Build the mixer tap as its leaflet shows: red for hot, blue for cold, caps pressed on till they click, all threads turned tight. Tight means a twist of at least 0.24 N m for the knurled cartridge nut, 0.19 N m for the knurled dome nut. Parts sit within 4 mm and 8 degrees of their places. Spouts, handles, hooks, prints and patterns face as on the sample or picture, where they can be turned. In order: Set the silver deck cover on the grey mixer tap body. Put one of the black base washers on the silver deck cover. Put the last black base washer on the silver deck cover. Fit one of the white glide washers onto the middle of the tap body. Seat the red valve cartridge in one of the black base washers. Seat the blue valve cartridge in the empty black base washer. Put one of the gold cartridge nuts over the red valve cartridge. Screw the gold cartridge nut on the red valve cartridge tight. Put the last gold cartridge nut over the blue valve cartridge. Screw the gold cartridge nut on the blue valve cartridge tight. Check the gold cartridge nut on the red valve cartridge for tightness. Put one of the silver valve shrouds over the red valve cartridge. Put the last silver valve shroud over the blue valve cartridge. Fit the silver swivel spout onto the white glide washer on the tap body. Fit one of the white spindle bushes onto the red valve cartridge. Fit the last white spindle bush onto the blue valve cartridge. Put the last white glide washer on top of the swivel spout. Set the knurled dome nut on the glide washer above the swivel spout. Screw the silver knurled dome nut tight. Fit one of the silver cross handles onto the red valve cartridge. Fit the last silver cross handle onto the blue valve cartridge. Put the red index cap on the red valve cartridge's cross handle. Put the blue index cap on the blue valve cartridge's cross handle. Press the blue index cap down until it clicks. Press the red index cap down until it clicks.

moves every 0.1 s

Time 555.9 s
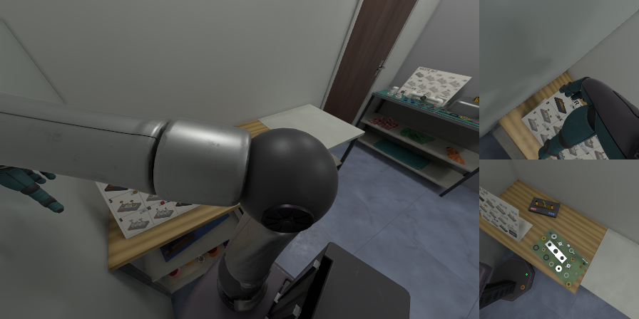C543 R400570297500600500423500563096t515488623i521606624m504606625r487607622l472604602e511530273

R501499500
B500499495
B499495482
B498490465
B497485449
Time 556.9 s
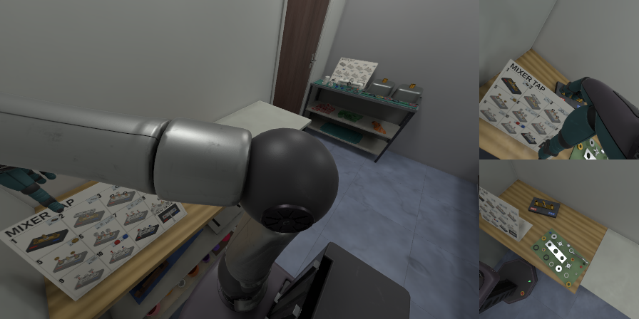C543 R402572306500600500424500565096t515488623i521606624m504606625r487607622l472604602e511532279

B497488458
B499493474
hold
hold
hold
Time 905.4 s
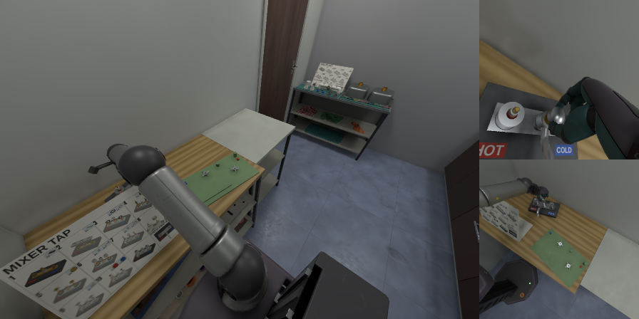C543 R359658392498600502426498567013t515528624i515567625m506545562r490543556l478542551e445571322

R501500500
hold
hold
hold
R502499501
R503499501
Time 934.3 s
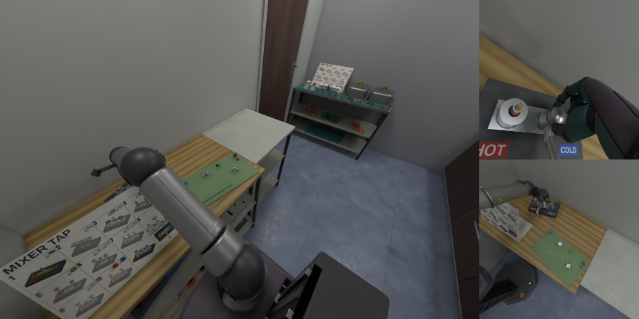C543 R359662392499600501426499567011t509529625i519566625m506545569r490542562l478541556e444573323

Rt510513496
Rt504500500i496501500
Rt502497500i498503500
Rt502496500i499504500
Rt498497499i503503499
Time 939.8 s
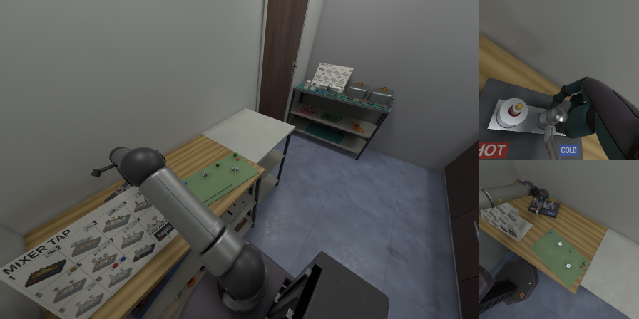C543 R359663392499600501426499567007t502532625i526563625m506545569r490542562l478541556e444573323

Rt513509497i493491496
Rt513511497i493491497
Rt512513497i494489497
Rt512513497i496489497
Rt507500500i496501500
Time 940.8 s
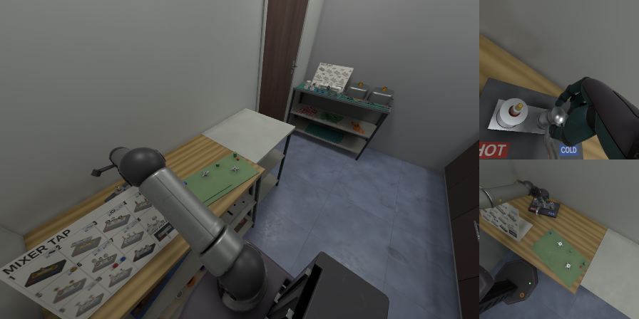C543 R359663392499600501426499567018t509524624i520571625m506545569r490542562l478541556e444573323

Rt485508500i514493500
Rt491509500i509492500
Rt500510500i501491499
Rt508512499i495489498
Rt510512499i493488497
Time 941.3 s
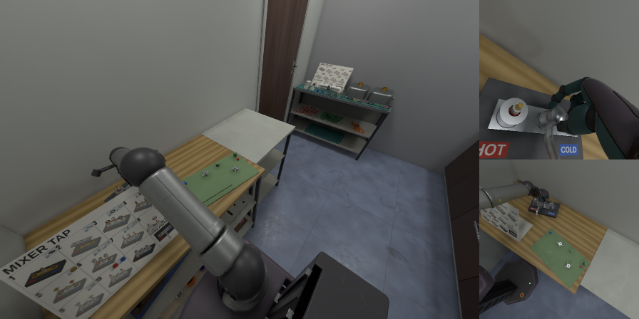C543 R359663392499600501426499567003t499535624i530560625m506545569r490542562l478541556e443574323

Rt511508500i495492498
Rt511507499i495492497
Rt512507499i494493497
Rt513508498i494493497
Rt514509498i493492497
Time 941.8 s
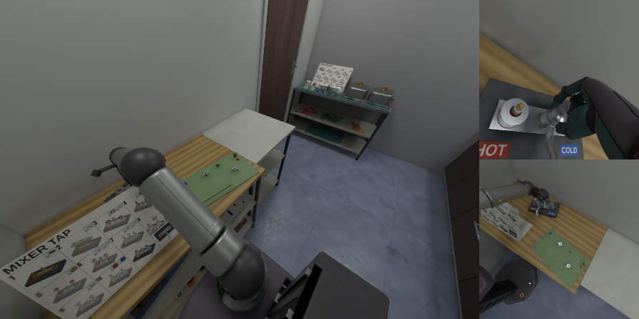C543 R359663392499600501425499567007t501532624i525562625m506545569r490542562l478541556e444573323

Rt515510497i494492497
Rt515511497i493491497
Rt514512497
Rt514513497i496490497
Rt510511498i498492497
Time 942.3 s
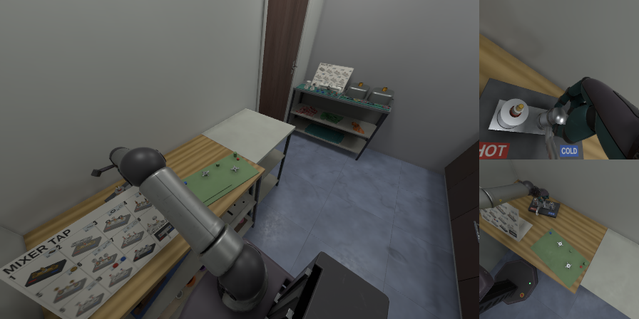C543 R359663392499600501425498566012t507528624i517566625m506545569r490542562l478541556e444574323

Rt508503499i498499499
Rt507496500i498505500
Rt507495500i498505500
hold
hold
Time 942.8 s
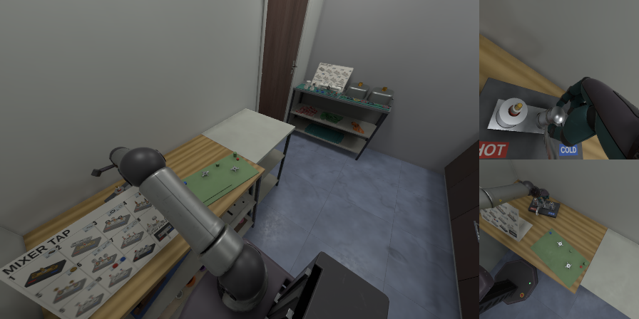C543 R359663392499600501426499567019t514524624i515572625m506545569r490542562l478541556e444573323

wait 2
Rm500500502r500500501
Ri500499500m500499504r500500502l500500502
Rm500499504
R502496500t500496500i500502500r500500502
R502484500m500500502l501499501
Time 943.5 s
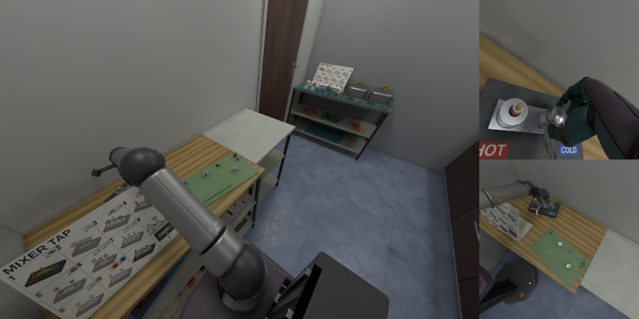C543 R359663392499600501426499567020t514523624i515572625m507543573r490542564l478541558e444573323

R502475500r500499501
R501477500r500499501
Rt501500500l500499501
Rr500499501
hold
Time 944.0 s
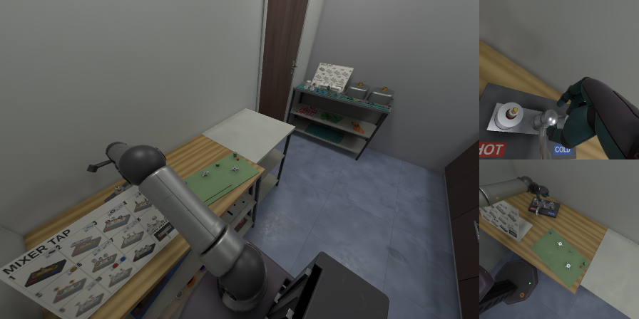C543 R359656392499600501426499567024t515520624i515574625m507543575r490541565l478539559e445571322

Rl501500500
hold
Ri500501500
Rt500495501i501507501m499500506
Rt500485502i502515502m499504524
Rt500475500i505524500m497535545
Rt500474498i508524498m498559541
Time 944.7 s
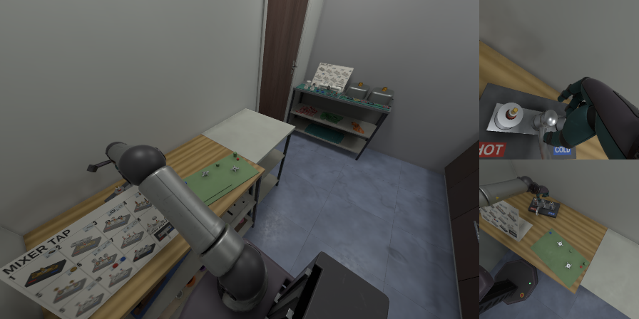C543 R359656392499600501426499567050t515505626i517590627m504551603r490540566l479539559e445571322

Rm499552522
Rm504530504
Rm503511499
hold
hold
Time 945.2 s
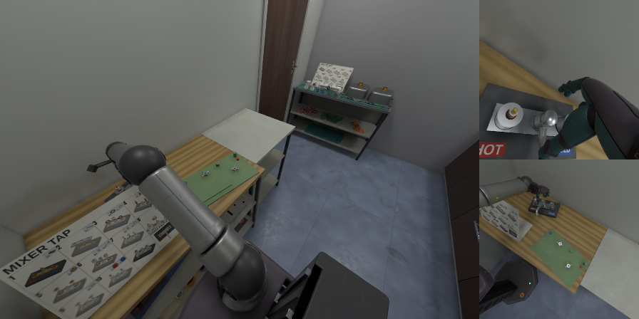C543 R359656392499600501426499567096t515488623i524605624m506606625r490540566l479539559e445571322

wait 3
R502500500t500510501i500493501m500493500
R502501500t500516501i500485501m500487500
R502503500t500514501i500486501m500487501
R501505500500500501500t500512500i500489500m500487501
R501506500t500512500i500489500m500488500
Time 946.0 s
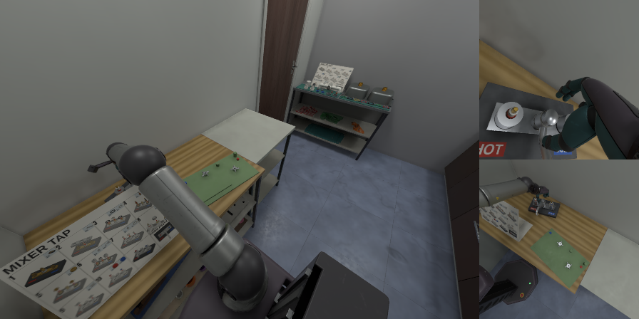C543 R360657392499600501426498567070t515505625i524589626m506591626r490540566l479539559e445571322

R502507500t500513500i500490500m500488500
R502507500t500511500i500489500m500488500
R502507500t500501500i500499500m500499500
R501507499t500506499i500497499m500497499r500500498l500500499
R501507499t500499500i500498500r500500501l500500501
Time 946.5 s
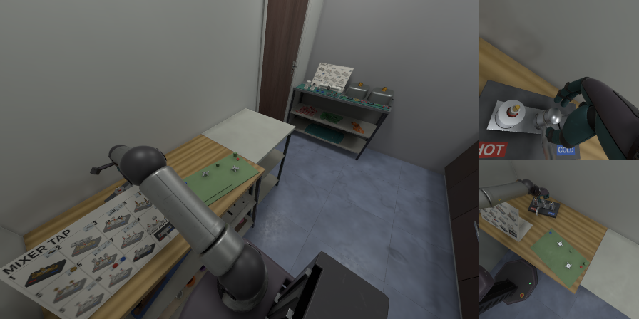C543 R360660392498600501426498567046t515518624i524578625m506579625r490540565l479539559e444572323

R501505499t500505499i500494499m500494499r500500499l500500499
R501504500t500501500i500497500m500497500r500500501l500500501
Rt500504500m500499500l500500499
Rt500498501i500501501m500501501l500500501
Rt500499500m500500501
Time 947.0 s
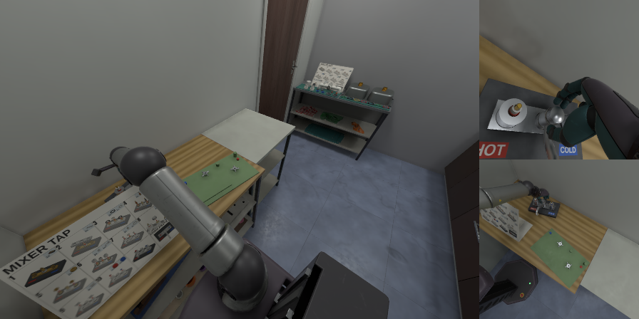C543 R360662392498600501426498567039t515520625i524574626m506575625r490540566l478539560e444573323

hold
Rm500499500
hold
Rt500504500i500493499m500494499
Rm500495500
Rt500504500i500494500m500495500
Rt500503500i500496500m500496500
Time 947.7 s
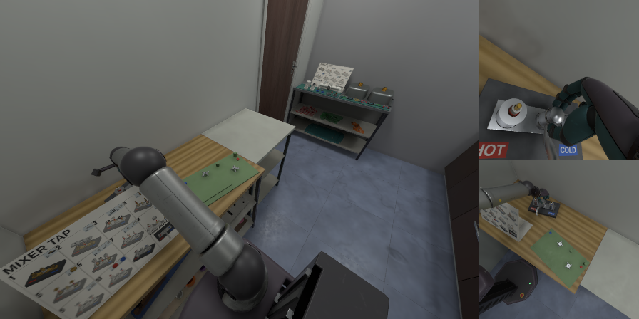C543 R360662392498600501426498567029t515524624i524568625m506568625r490540566l478539560e444573323

Rt500503500i500495500m500495500
Rt500504500i500500499m500495500
Rt500504500i500501500m500501500
Rt500506499i499495499m500497498l500500499
Rt501517495i499488497m500490496r500500497l501500497
Rt503527490i498483495m499484494
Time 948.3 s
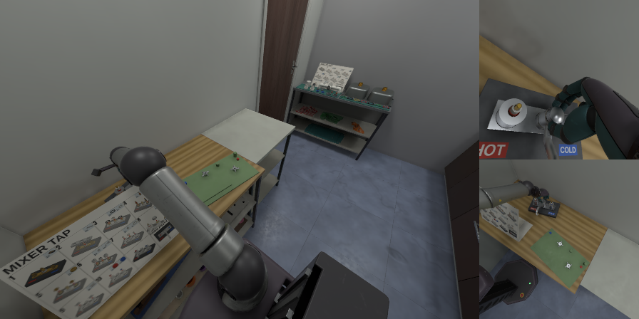C543 R360662392498600501426498567023t515528624i524566625m506566625r490540565l479539559e444573323

Rt503529488i498483494m499484493r500500497l501501497
R502500499500504500500t503530488i497483494m499483493r500500497l501500497
R502500500500508500500t502522492i497487496m500487495r500500497l501500498
R502500500501512500500t501520494i498488497r500500497l500500498
R502501500501514500500t502522492i498487496r500500497l500500498
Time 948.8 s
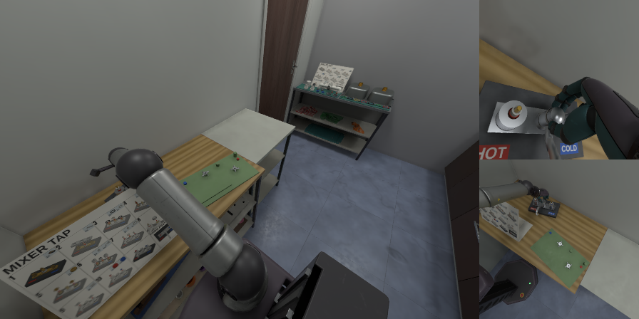C543 R359662392498600501430498571022t515528624i524565625m506566625r490540560l479539555e442573321

R503501499500514500500t503525491i498485495m499485494l500500498
R503501500500514500500t504529489i497485495m499484493r500501498l500501498
R503501500500513500500t505530489i497484495m499483493
R503501500500512500500r499501498
R503501500500511500500t507529488r499501499l500501499
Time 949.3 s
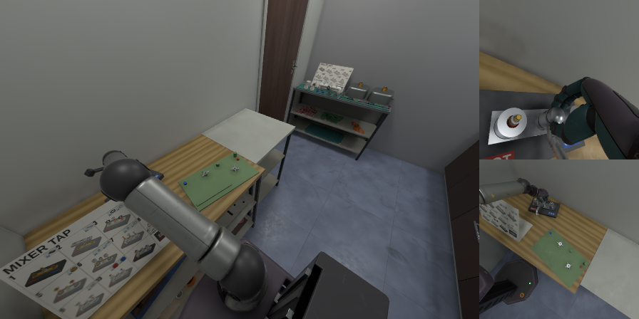C543 R359662392498600502444497583020t512529624i525563625m506566625r490541557l479540552e437575314

R503501500500510500500
R503501500500510500500
R503500500500510499500t509529488m499482492r500502499
R503500500500508499500
R503500500499506499500t511529488i496484494
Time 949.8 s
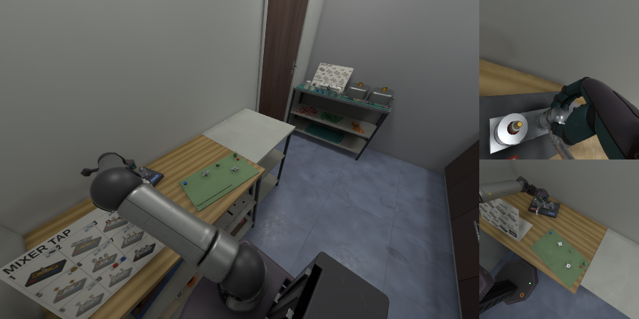C543 R359662392498600503453497588020t511530623i526563625m506566625r490543556l478541551e434577309

R503500500499505500500
R503500500499505500500t513529488
hold
R503500500500504500500
R503500500500504500500
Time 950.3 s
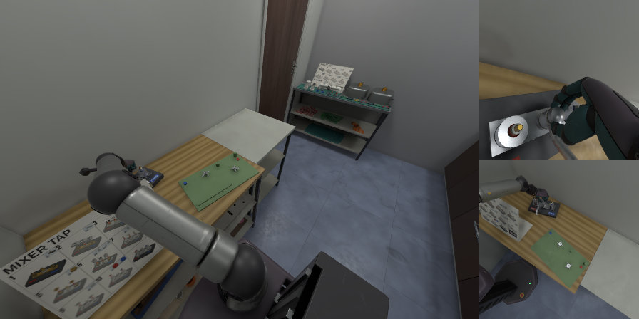C543 R359662392498600502459497591020t511530623i526563625m506566625r490543556l478541551e433578308

R503500500500504499500t514530488i495484494
R503500500500505499500
hold
R502499500500499501500
Rt515530488
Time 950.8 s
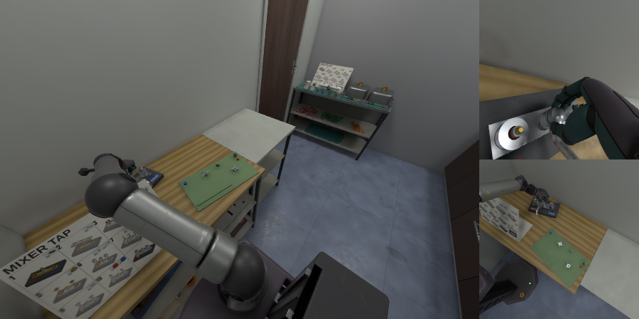C543 R359662392499600503462497592020t511529623i524563625m506566625r490543556l478541551e432579307

hold
hold
hold
Rt508516495i498491497m500491496
Rt499500500i500499500m500499500
Rt500498500i500502500m500502500
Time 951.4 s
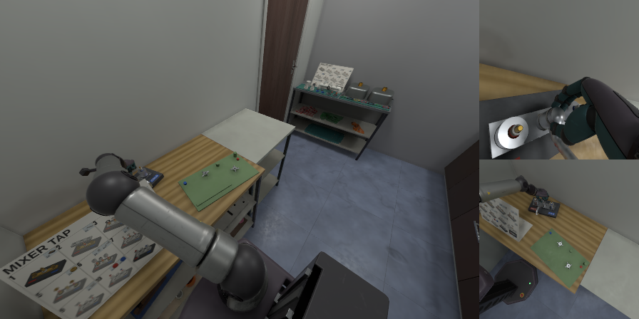C543 R359662392498600503459496591021t512529624i524563625m506566625r490543556l478541551e432578308

R502499500t501496500i500504500m500504500
Rt503492500i500510500m500508500r500499502l500499502
Rt503492501i499510500m500508500r500500504l501497503
Rt502496501i499506500m500503500r500499504l500498505
Ri500501500r500497504
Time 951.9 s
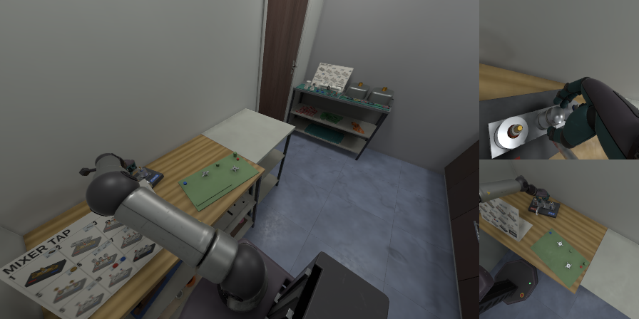C543 R359662392498600503460497592041t514519624i524575626m506576626r490542560l479539554e432578307

R501493500t501501500i500499500m500498500r500498504l500500502
R501481500r500499505l501500502
R501476500500500500500t501500500
Rl501500502
R502490500
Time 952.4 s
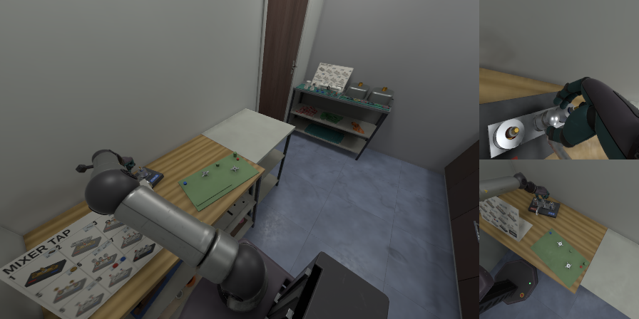C543 R359657392498600503460497592039t515520625i524574626m506574626r490540565l479539558e433576307

Rl500500502
hold
hold
hold
Rt500497501i499504501m500496498
R501499500t500487502i497515502m499483487
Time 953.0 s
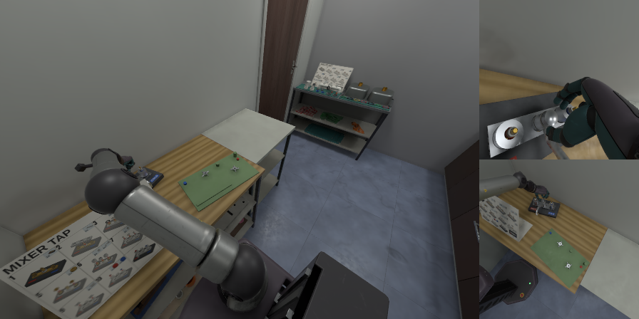C543 R359656392498600503460497592041t515518625i523577626m506571624r490540566l479539560e433576307

Rt500476500i495525500m499473469
Rt500474497i494525497m500478461
Rt500481497i494515496m501489469
Rm501497484
Ri499502499m500498493
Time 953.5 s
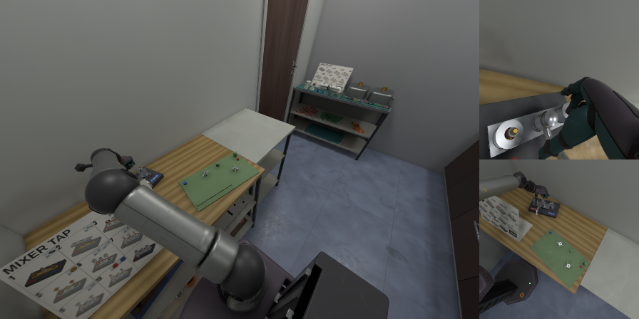C543 R359656392498600503460497592070t515488623i515602625m506544579r490540566l479539560e433576307

Ri500503499m500500495
Rm500500496
hold
R504498502500499500500t501514501i500490501
R508494506500497500500t501516501i500488501
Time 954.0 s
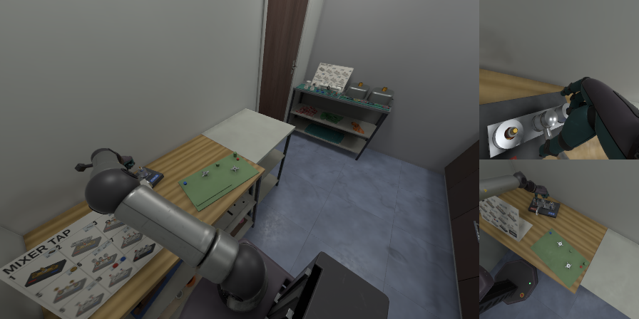C543 R360656392498600503460497592059t515496624i515598626m506543574r490540566l479539560e433576307

R517492515500492500500t500514500i500487500
R531491527500486500500t500513500i500489500
R544493537499480500500t500515500i500487500
R552496542499477500500t500514500i500487500
R556498542500475500500t500510500i500489500
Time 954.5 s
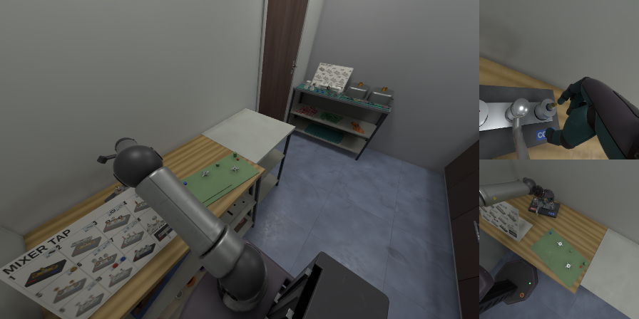C543 R371654402499600501444498583030t515516624i515579625m506543574r490540566l479539560e445569319

R557500539500475501500i500494500m500500499l500500499
R559501536500475501500t500498500i500498500m500501500l501500500
R561502532500475501500t500503499i500494499m500501500
R563504527500475501500t501516497i502482496m500500498r500500498l500501498
R564506522500475500500t500502500i500498500m500499500r500500501l500501500
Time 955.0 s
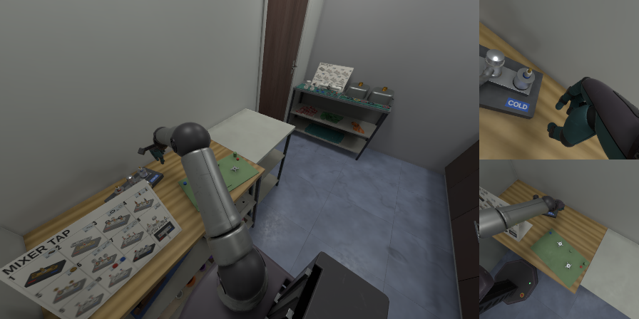C543 R396656417498600501418498557009t516529623i517563623m506544573r490540565l479539558e470566340

R566508517500474500500t499496501i499506501m500500501r500500501l500500501
R566508513500474500500
R567510509500474501500
R568512504500475501500
R568514499500475501500
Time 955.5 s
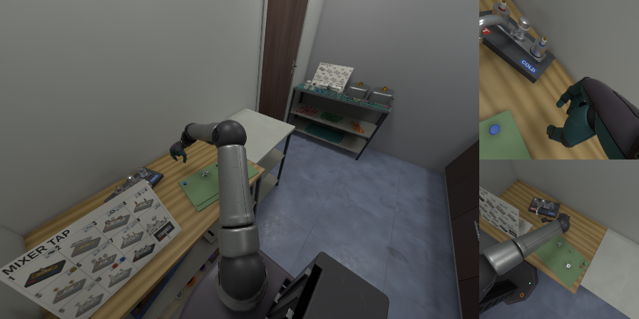C543 R419659420498600500403498526022t515521624i515572625m506544574r490540566l479539560e493570351

R568516494500475500500
R567519491500475500500
R566525488500475500500
R559528488500477500500
R544528490500482500500
